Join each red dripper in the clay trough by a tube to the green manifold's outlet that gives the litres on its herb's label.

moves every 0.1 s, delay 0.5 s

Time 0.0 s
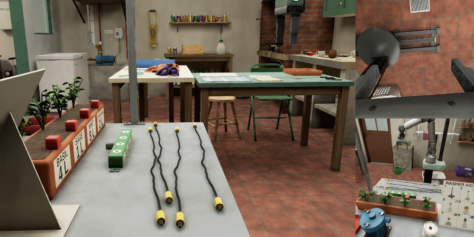C514 R582505509500600500497500600110e622417433

hold
R494502497500500501500
R485505492500500503500
R474508486500500506500
R465510482500500510500
R458512478500500513500
R453514476499500515500
R450515474499500516500
R450515474499500516500
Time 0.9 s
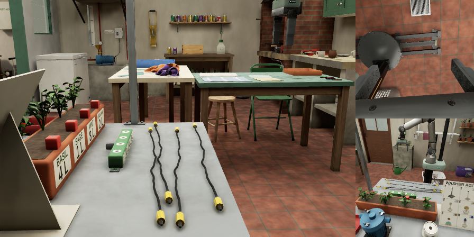C514 R577507506497600500497500600110e622417433

R450514474500500516500
R449514475500500516500
R450514475499500516500
R450514474499500516500
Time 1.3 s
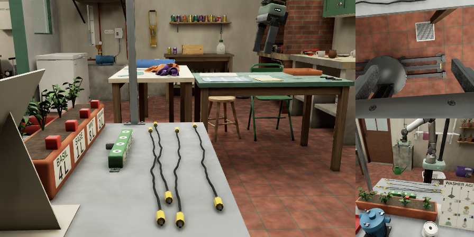C514 R558513496477597499497500600110e621417431

R454512476500500515500
R460510479500500513500
R469509484500500510500e493506520
R477507488500500506500
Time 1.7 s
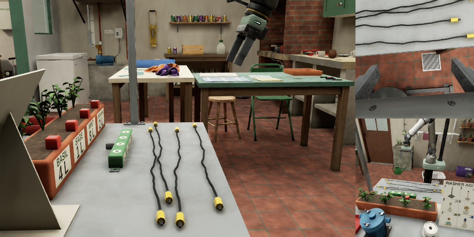C514 R535519485455589499497500600110e618418433

R486503494500500503500
R494501497
R499500500
hold
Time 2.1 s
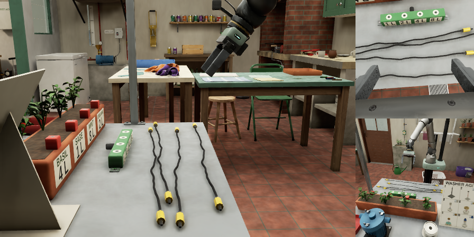C514 R516524475438578498497500600110e612420438

hold
B500496500
B500484500
B500469500
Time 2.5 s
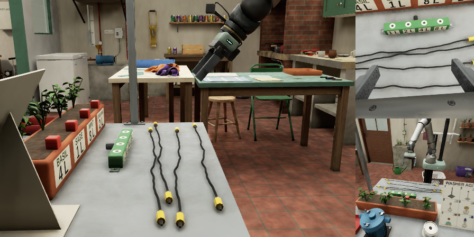C514 R512526472435576499498500600110e611421443

B500455500
B500447500
B500443500
B500445500
B500452500
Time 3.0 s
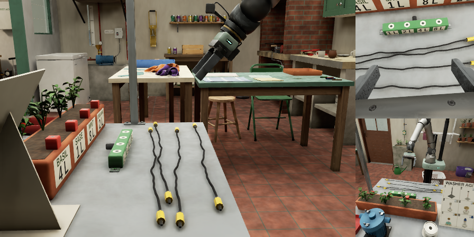C514 R511526475435576499498500600110e610421446

B500462499
B500475499
hold
hold
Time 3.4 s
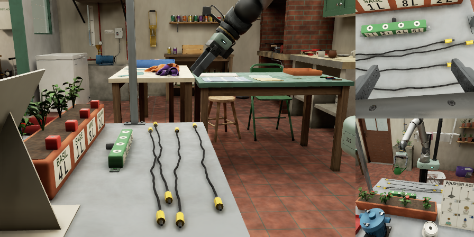C514 R511526497435576499498500600110e610421468

hold
hold
hold
hold
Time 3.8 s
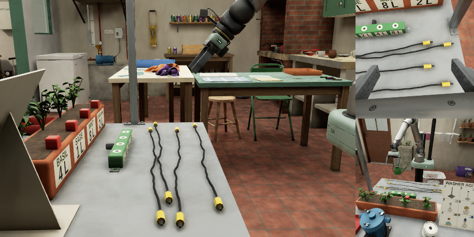C514 R510526516435576498498500600110e609421486

R494508500504496497460
R488516500508492493460
R485518500510489489460
R487516500513487486460
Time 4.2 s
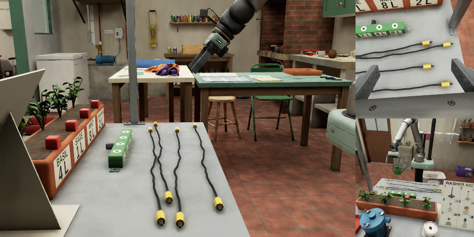C514 R510526515435576499498500600110e609421486

R487516501515485485462
R486517501516483484500
R485518501517483483500
R484518500517483483500
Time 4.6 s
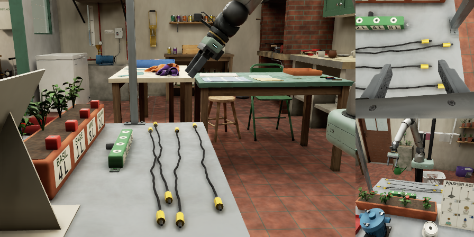C514 R507530515440580499489493599070e605423487

R484518500517483483500
R484518500517483484500
R483518499517483484500
R484518499517483483500
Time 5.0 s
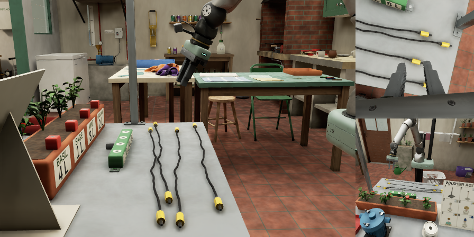C514 R501538516460591507462477590026e590427482

R483518499517483484500
R483518499517483484500
R483518499517483483500
R483518499516483483500
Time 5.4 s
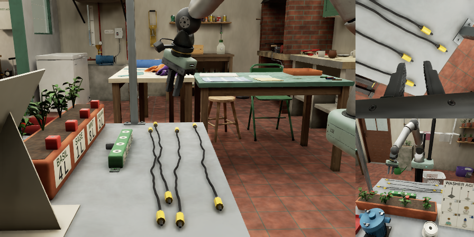C514 R494546516481595523434470569026e573435473

R483519499516483484500
R483519499516483484500
R483519497514485486500
R484518498511489490500
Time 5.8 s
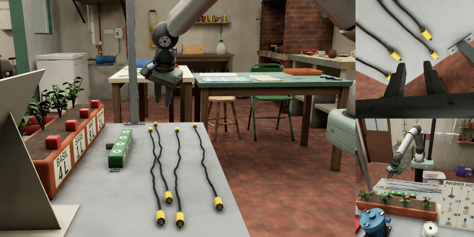C514 R486554515496590544412476541026e558446463

R490512499506494495500
R496505499
R500500500501500500500
hold
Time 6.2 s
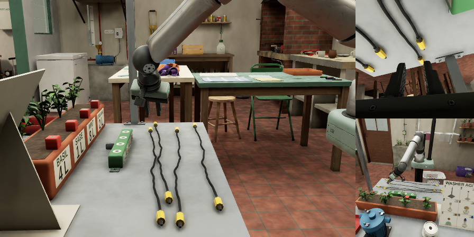C514 R478562515503576564401494512026e547462455

R500500500500500500494
R501502506499498500500
R501507512500496500500
R501512516500494500500
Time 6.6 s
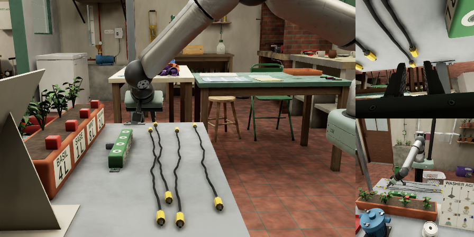C514 R475566514503571570400500504026e542471451

R501516517500491500500
R501517515500492501500
R501517510500496500500
R500515505500498500500
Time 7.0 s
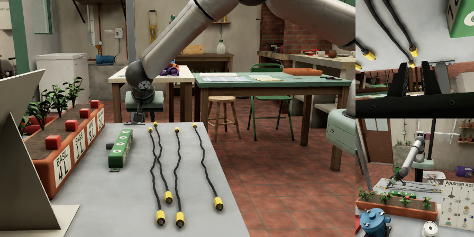C514 R475567516501571571400500502020e542471451

R499511503
R500506501
R500502501
hold
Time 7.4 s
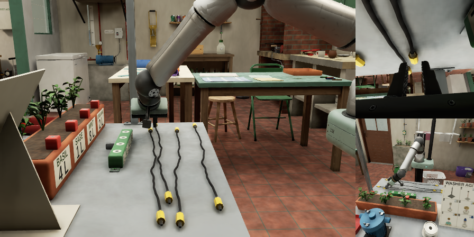C514 R475574523494571570400500491020e541472453

R500501500500500500480
R501501500
hold
hold
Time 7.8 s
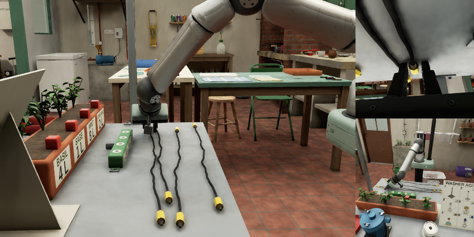C514 R475578524493571570400500490020e540476454

hold
hold
R500491498499501500500
R498481495498502502500
R497476492493507507500
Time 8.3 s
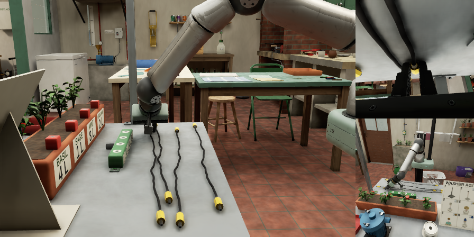C514 R475578524493570571401500490013e540476453

R496477491487513511500
R495478491484515513500
R494480489483516514500
R495482488483516515500
R495483487483516515500
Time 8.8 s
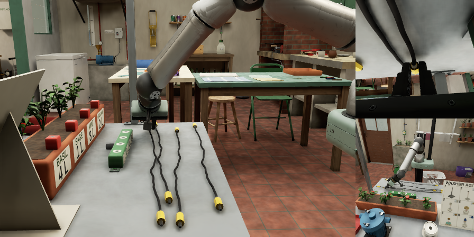C514 R475574523493571570400498491012e541472454

R495486486483516514500
R495488485483516514500
R495489485483516515500
R495490485483516515500
